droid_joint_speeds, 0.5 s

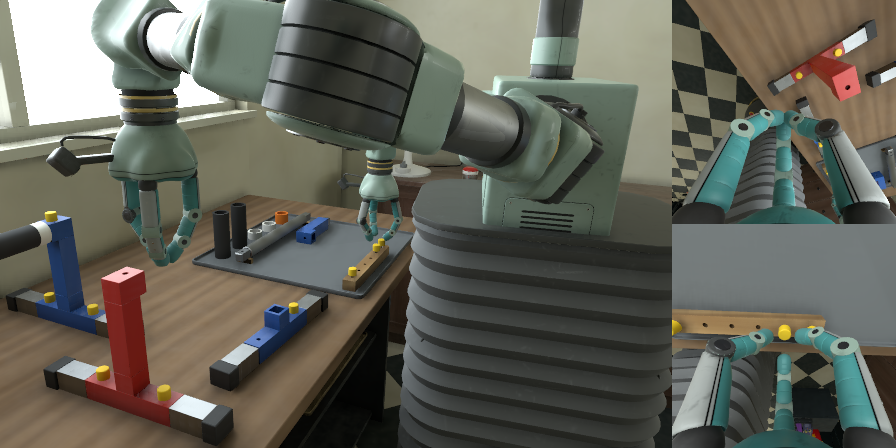R joints 89 62 -103 138 -130 97 -7, 329 -264 878, -1 1 -100, -58 -81 0, 30, tips 0 -23 147, 20 11 147, -20 12 147. L joints 121 61 -111 97 -113 116 -12, 467 391 1061, 0 0 -100, 99 -14 0, 0, tips 0 7 147, 7 -4 148, -6 -4 148. Torso joints 351. Base. Camera 132 866 1280, 24 -92 -32, -96 -26 2

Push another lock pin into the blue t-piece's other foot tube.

[-0.02, 0.00, -0.01, 0.00, -0.02, -0.01, 0.00, 0.79, 0.000, 0.000, 0.000, 0.000, 0.000, 0.000, 0.000, 0.000, 0.000, 0.00, 0.00, 0.00, 0.00, 0.00, 0.00, 0.00, 1.00, 0.000, 0.000, 0.000, 0.000, 0.000, 0.000, 0.000, 0.000, 0.000, 0.000, 0.000, 0.000, 0.000]
